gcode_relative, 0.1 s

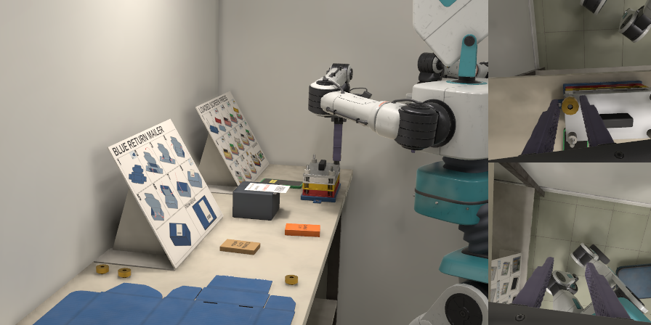R 290 -170 148, 0 0 -100, -82 -58 0, 54. L 519 -35 107, 0 0 -100, -66 75 0, 35. Base. Camera -861 1591 561, 73 -65 -22, -66 -75 1

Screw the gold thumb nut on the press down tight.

T2 G91 G1 X0.0 Y0.0 Z0.0 A0.0 B0.0 C12.0 S35.1
